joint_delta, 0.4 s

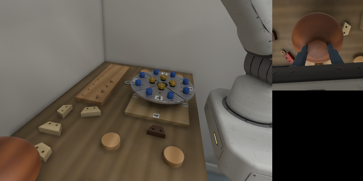R joints -33 48 67 0 64 34, 623 369 154, 0 0 -100, -1 -100 0, 50. Torso joints 554. Base. Camera 334 476 388, 17 -84 -51, -97 -23 6

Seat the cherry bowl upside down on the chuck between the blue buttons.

R542364725499414458491 B500500500
